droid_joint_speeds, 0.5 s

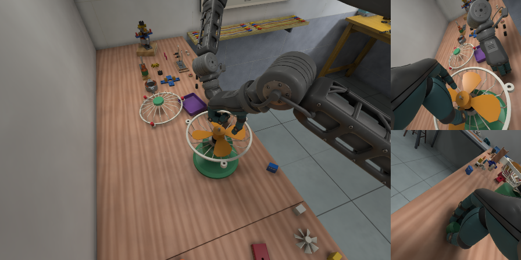R joints 38 56 -90 103 89 -35 -69, 301 -162 16, 0 0 -100, -16 99 0, 18, tips 16 29 124, 24 62 126, 5 62 125, -10 43 56. L joints 17 30 -47 121 38 -70 -4, 385 11 192, 0 -1 -100, -48 88 -1, 32, tips 15 -14 124, 15 -79 125, 6 -44 74, -10 -40 66. Torso joints 485. Base. Camera 568 296 560, -21 -61 -76, -94 34 -1

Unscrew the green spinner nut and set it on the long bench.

[0.00, 0.00, 0.00, 0.00, 0.00, 0.00, 0.01, 0.79, -0.002, -0.038, 0.010, 0.002, 0.023, 0.007, -0.001, 0.021, 0.007, 0.000, 0.000, 0.000, 0.00, -0.07, -0.05, -0.14, -0.05, 0.08, -0.04, 0.67, 0.000, 0.000, 0.000, 0.000, 0.000, 0.000, 0.000, 0.000, 0.000, 0.000, 0.000, 0.000, 0.000, 0.000, 0.000, 0.000]
